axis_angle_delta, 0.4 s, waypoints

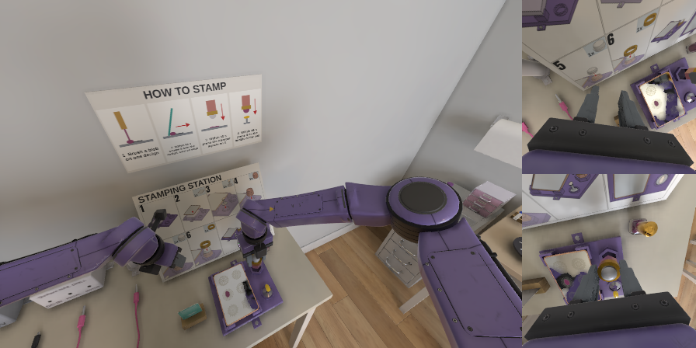R 462 15 861, 0 0 -100, 43 -90 0, 38. L 425 249 917, 31 -7 -95, -21 -98 0, 36. Base. Camera 137 0 1462, 78 -1 -62, -1 -100 0

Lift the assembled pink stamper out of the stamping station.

right position: -0.5 -0.8 7.5; rotation: 0.02 0.04 -1.00 3.7; gripper: 3.1
left position: 4.9 0.1 3.0; rotation: 0.56 -0.51 -0.65 27.8
base: 0.0 0.0 0.0
